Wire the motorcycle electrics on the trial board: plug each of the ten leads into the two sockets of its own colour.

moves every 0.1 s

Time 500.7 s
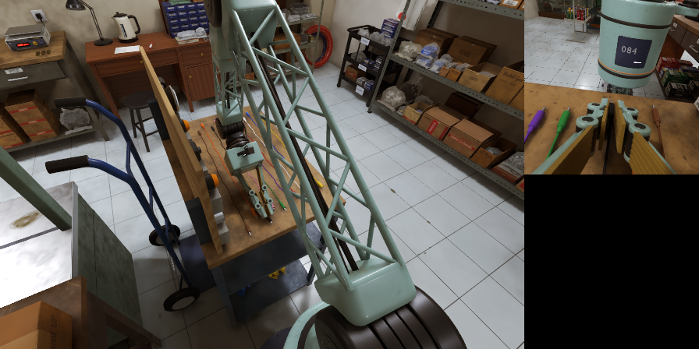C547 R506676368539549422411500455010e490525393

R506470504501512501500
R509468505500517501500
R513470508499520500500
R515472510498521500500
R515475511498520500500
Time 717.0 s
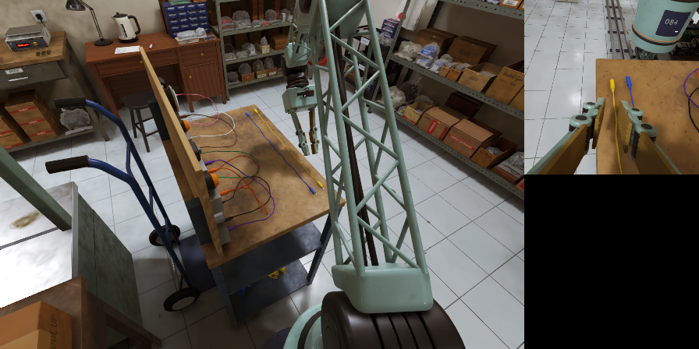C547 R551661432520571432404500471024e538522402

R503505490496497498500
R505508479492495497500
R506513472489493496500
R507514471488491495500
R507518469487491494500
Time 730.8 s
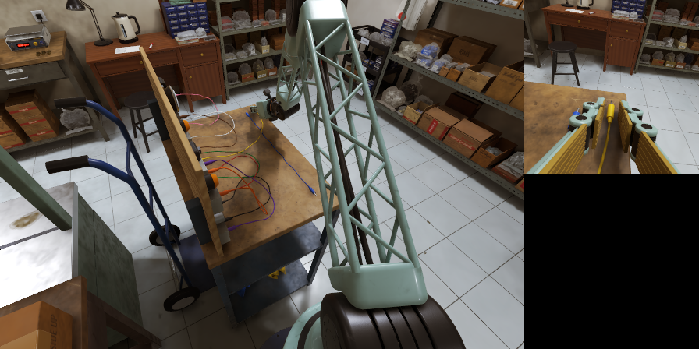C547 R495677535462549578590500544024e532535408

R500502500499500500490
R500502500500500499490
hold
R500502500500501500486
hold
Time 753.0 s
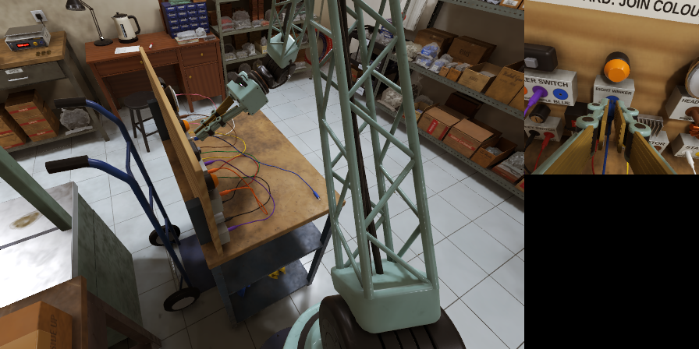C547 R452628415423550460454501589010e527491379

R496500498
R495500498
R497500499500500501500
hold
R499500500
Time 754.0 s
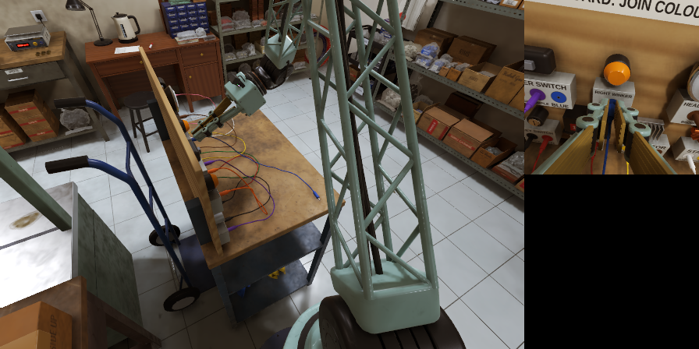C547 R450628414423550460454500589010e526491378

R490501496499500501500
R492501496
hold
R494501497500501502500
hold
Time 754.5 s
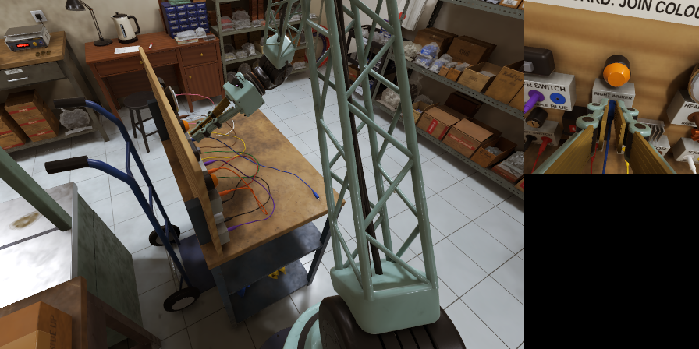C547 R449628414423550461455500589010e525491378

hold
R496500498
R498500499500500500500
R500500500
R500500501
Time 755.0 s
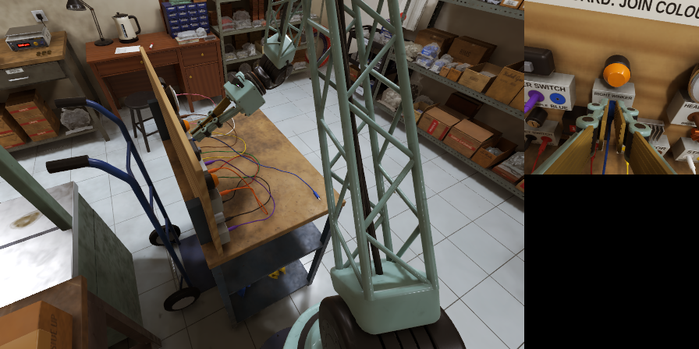C547 R450628414423551461455500589010e526490378

R500500501
hold
hold
R501499500500500500513
hold
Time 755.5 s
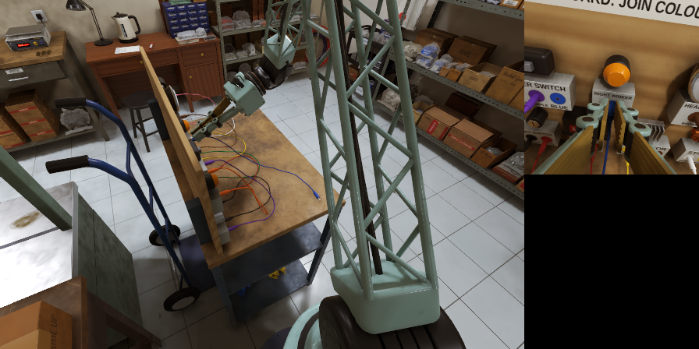C547 R450628414423550460454501589014e525491378

hold
R500500500
R505498503
R515494508500499500500
R528488515501496499500
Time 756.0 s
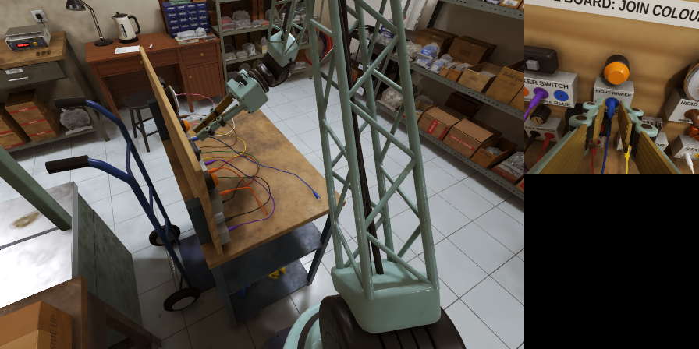C547 R454626416424550459453500588024e527491378

R537485521501490499500
R542484524501485498500
R545487525501482497500
R545490522502481497500
R545495521502480498500
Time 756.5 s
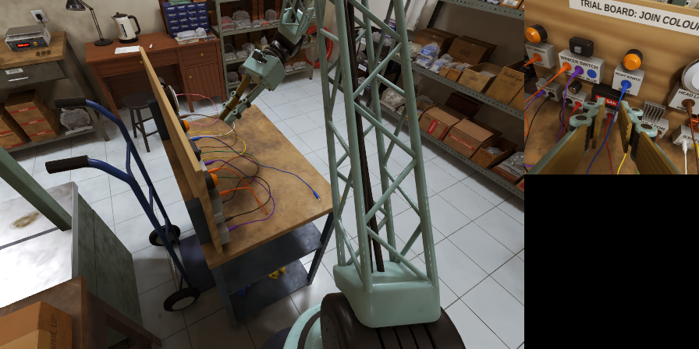C547 R476619428439555443431500573024e534497384

R543501517502480498500
R542505514502481498500
R541509509502481498500
R541514506502480498500
R538519503502480498500
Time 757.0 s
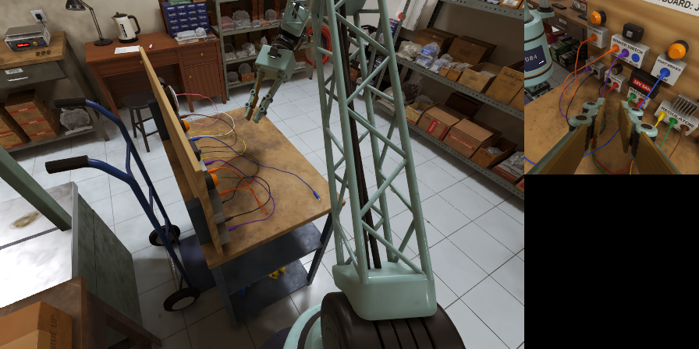C547 R495622434460559430413499549024e536508393

R536521500503480498500
R536523498503479498500
R535525496503479498500
R534528494504480498500
R534528492504480498500
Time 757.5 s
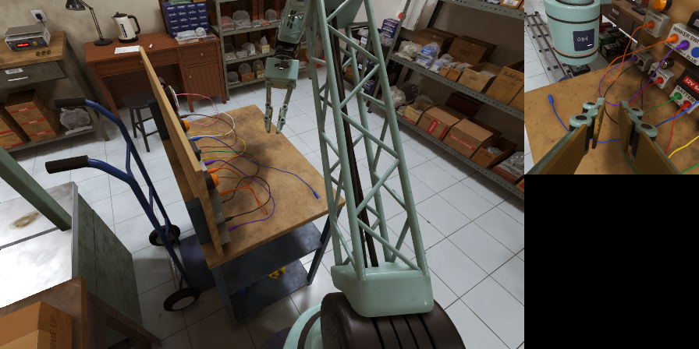C547 R516635432487564424401498515024e534516398

R534530490504479498500
R535533490504479498500
R536533489505480499500
R537534488505480499500
R534533488505482499500
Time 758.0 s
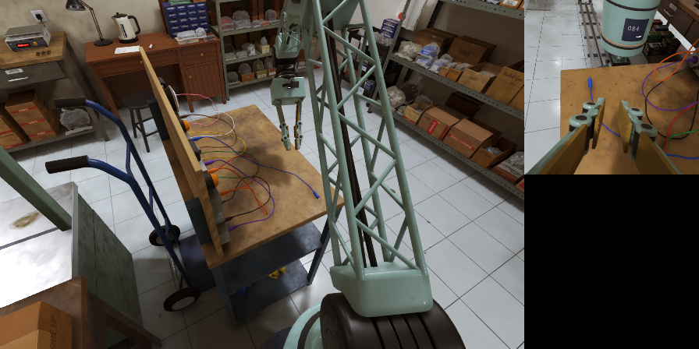C547 R534652426512568428402498482024e532517398

R528530489504485499500
R523523491503490499500
R516517494
R510510496
hold
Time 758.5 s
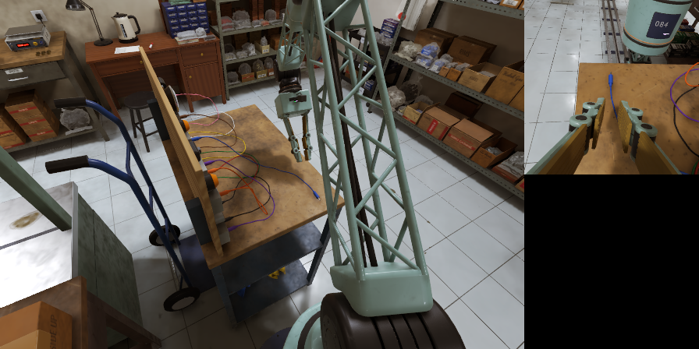C547 R543661423520570431404499472024e533517399

R501501500
R500500500501499500500
R500501500
hold
R502502494498499499500
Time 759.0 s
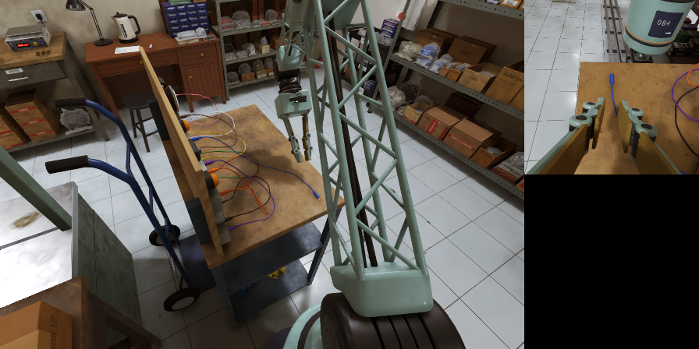C547 R543661423521571432404500471024e533517398

R506505483494498498500
R509510473490496497500
R511513467487495495500
R511515463486495495500
R512519461487495495500
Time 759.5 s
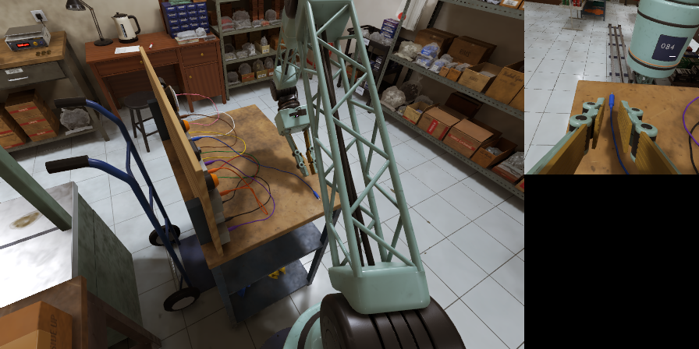C547 R548667409529557423406500465024e530524402

R512520465491496496500
R510521470
R508518478
R505516487
R501510495
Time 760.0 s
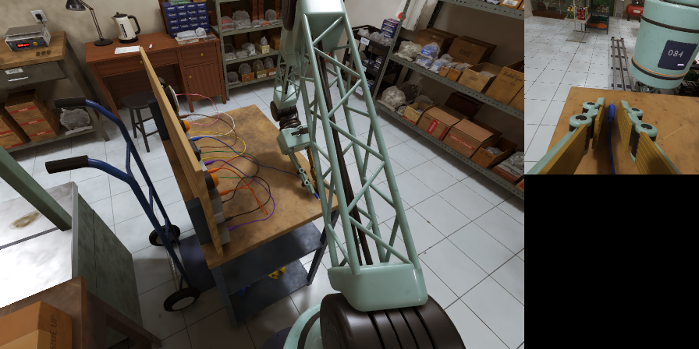C547 R553677395533550420408500462024e530531406

R500505499
hold
R500501500500500500490
R500501500500500500490
R500501500500500500490
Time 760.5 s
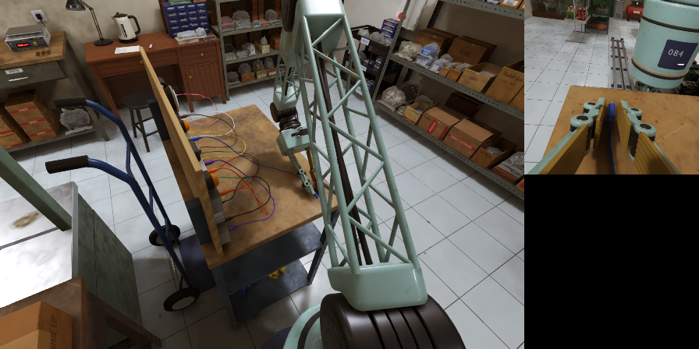C547 R552678395533549420408500462015e530532406

R500501500501500500490
R500500500501500500486
hold
hold
hold
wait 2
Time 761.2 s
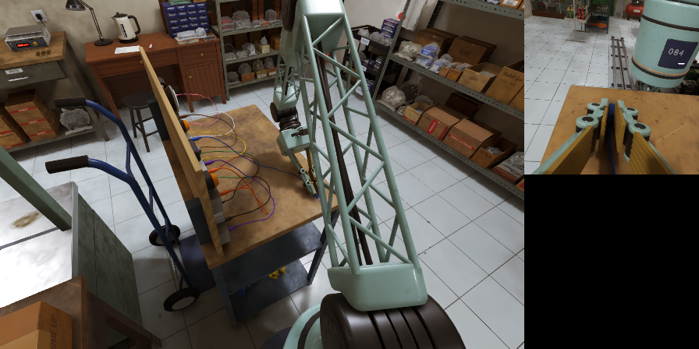C547 R552678395533550420408500462010e530532406

R497488501500501500500
R492475503500503500500
R483462506500509500500
R476457508499515500500
R471456510499519501500
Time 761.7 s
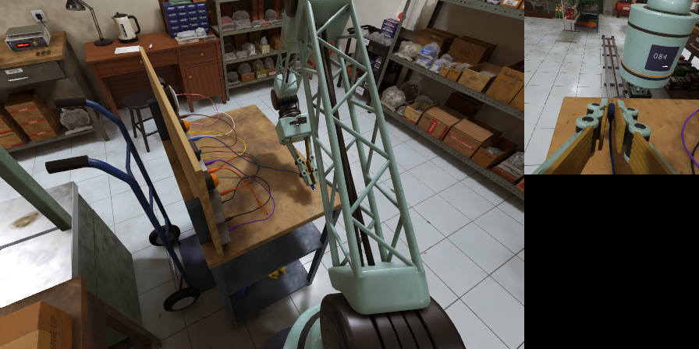C547 R548666397528551418405501468010e531523402

R469459511498521501500
R469463510498522501500
R469466510498522501500
R469468509498522501500
R469469509498522501500
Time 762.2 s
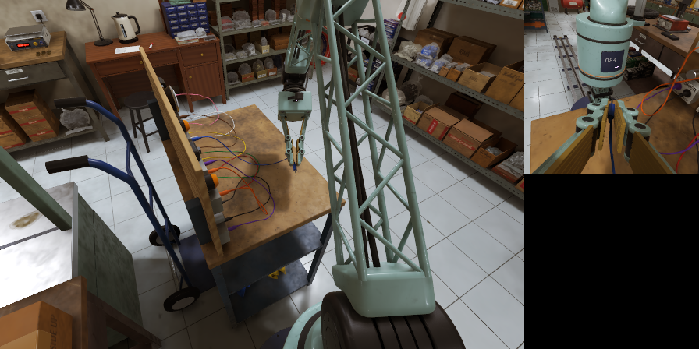C547 R530645402496551414400501506010e537513396

R469471508498522501500
R469472507499522502500
R468473507499522502500
R468473506499522501500
R466475506499522501500
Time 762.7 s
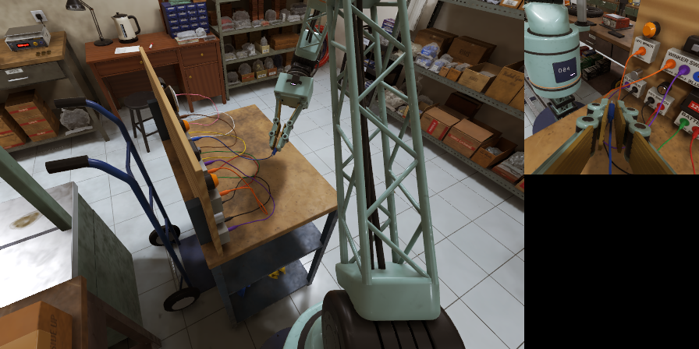C547 R516632406469551420407501537010e543503390

R465476505500521501500
R463478503500521501500
R460480501500522501500
R456485498500522502500
R454491494500522502500
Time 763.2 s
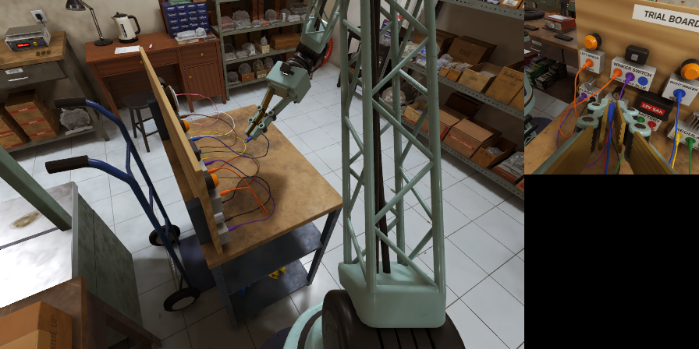C547 R494620407440550437428501569010e544491379

R453502488500521501500
R454511483500520500500
R460517482501517500500
R468517484501513500500
R477515488501508500500
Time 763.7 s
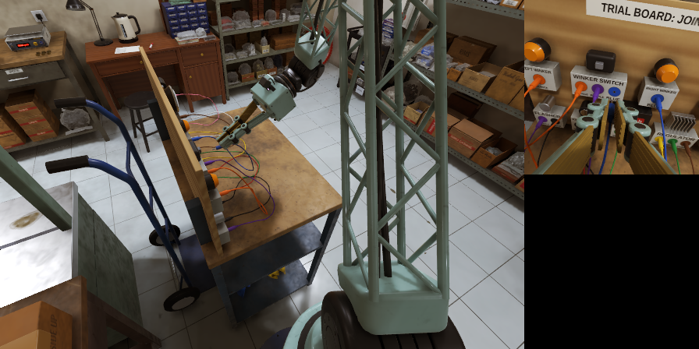C547 R474624400425549457450500587010e539483372

R484511492
R493505496
hold
R500500500
hold
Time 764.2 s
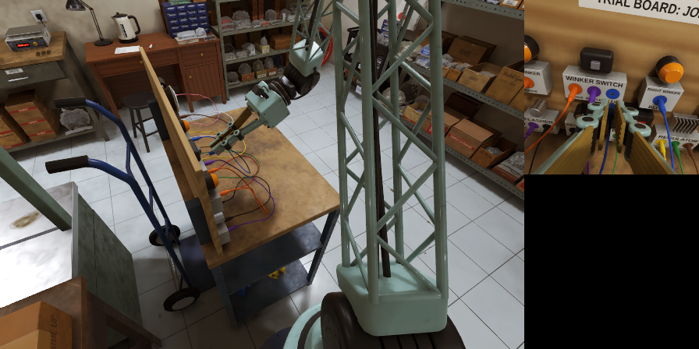C547 R468627397423550461454500589010e537483371

hold
hold
hold
hold
hold
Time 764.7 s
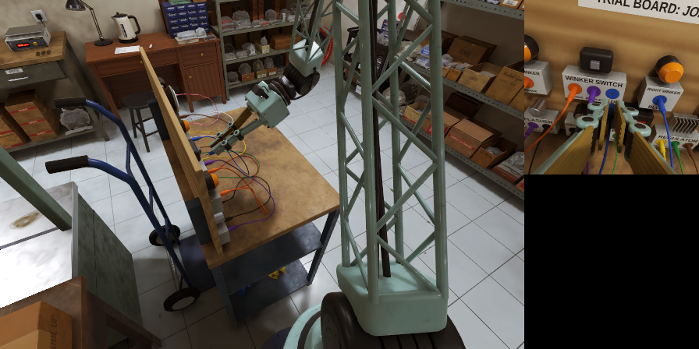C547 R468627397423550461454500589010e537483371

hold
hold
hold
R496501498
R493501496
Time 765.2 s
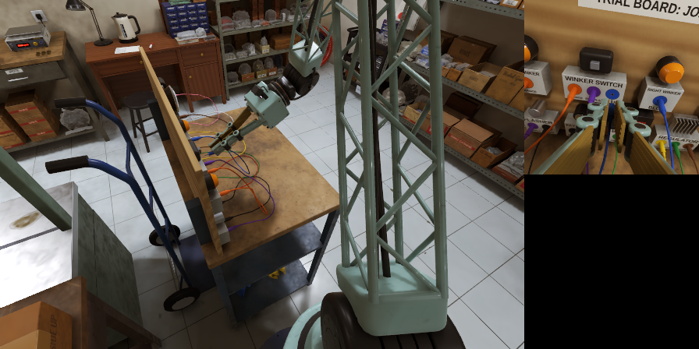C547 R467628396423550460454500589010e537483371

R491501495
R493500496
R494500497
R494500497
R495500497
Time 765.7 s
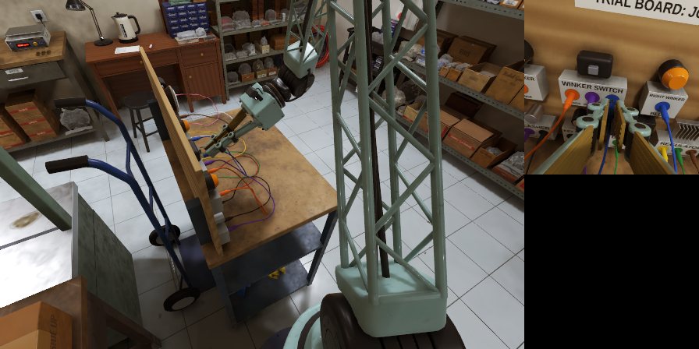C547 R464628394423550461454500589010e534482371

R496500497
R496500498
R496500498
R496500498
R497500498499500501500
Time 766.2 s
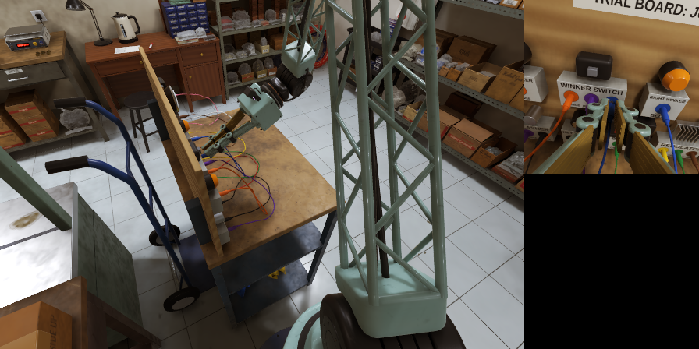C547 R462628394423550461454500589010e533482370

hold
hold
hold
hold
hold
R496500497
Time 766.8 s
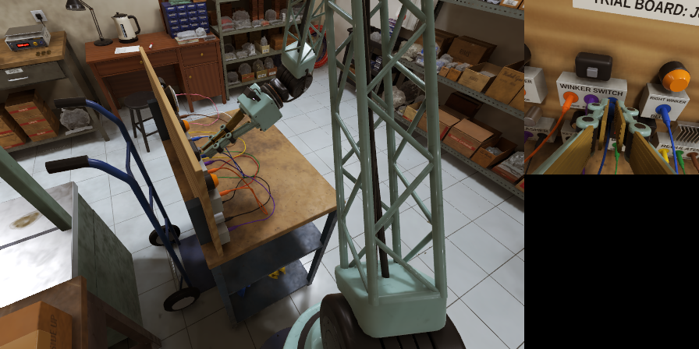C547 R462628394423550461455500589010e533482370

R493501496
R491501495
R489501494499500501500
hold
hold
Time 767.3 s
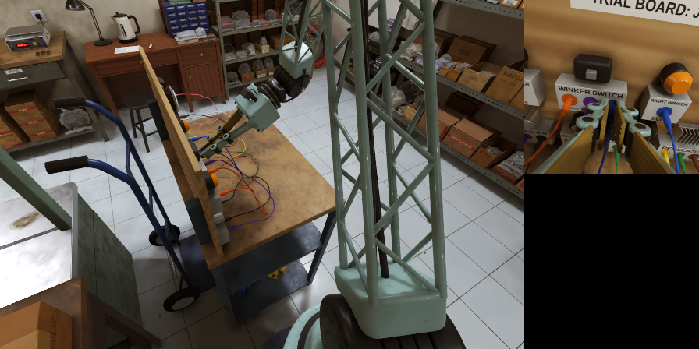C547 R460628393423551461455500589010e531481369

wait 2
R496500498
R498500499
R500500500499500501500
R501500500
hold
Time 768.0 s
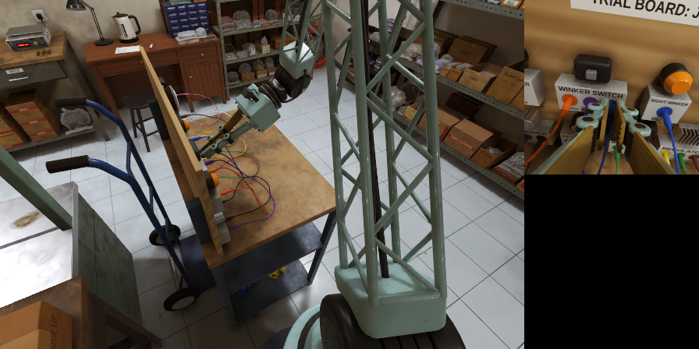C547 R461628393423550461455500589010e532482370

hold
R500499500500499500513
hold
hold
R501500500
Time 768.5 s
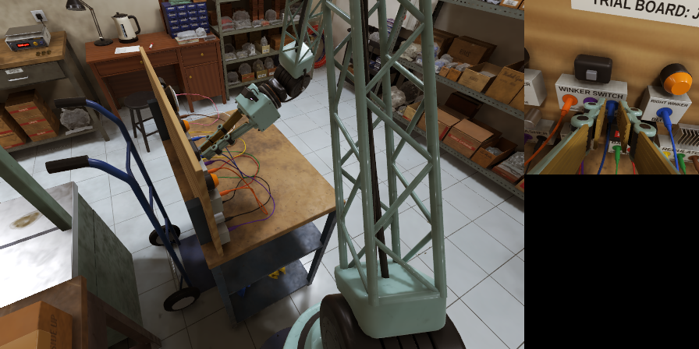C547 R461628393423550460454500589021e532482370

hold
hold
R505497503
R514491507
R525484513
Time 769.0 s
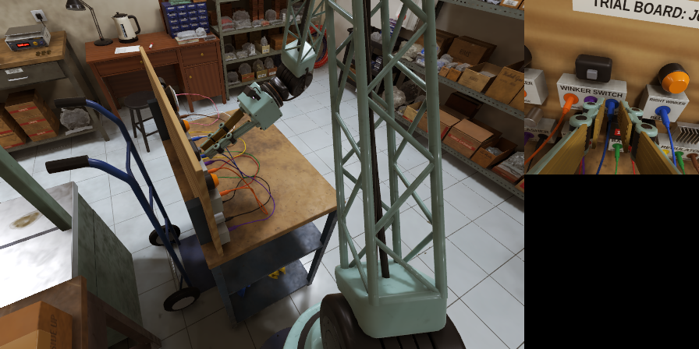C547 R462627394423550460454500589024e534481369

R533479518
R537476523
R539475526
R537476529
R536477533
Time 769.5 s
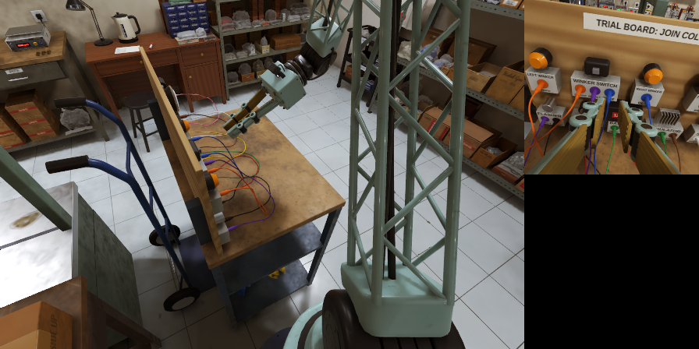C547 R482614406423550461455500589024e546478367

R534478535
R532479537
R531480539500500500500
R529481540501500499500
R528481541502501497500
